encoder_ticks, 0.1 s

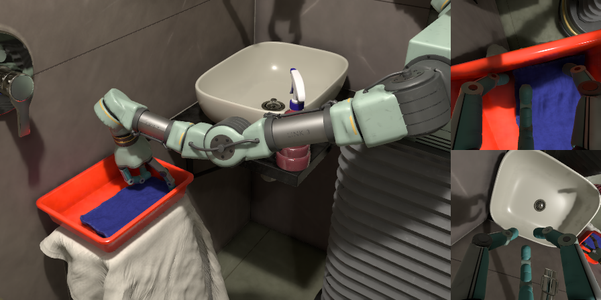R joints 123 19 -108 49 -111 134 70, 591 -198 1097, 0 0 -100, 0 100 0, 30, tips 0 -23 147, 20 12 147, -20 12 147. L joints 62 20 -7 37 76 -131 56, 625 357 711, -3 -22 -97, -95 -31 10, 70, tips 0 74 146, 34 -21 146, 13 7 121. Torso joints 236. Camera -185 1056 1482, 52 -66 -54, -79 -61 -1
3450,2259,819,2608,781,3568,2847,30,0,-23,147,20,12,147,-20,12,147,2754,2280,1972,2472,2907,560,2688,70,0,74,146,34,-21,146,13,7,121,236

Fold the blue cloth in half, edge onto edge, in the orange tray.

3450,2260,819,2608,781,3568,2847,30,0,-23,147,20,12,147,-20,12,147,2752,2279,1957,2528,2882,556,2732,70,0,74,146,34,-20,147,13,7,121,236
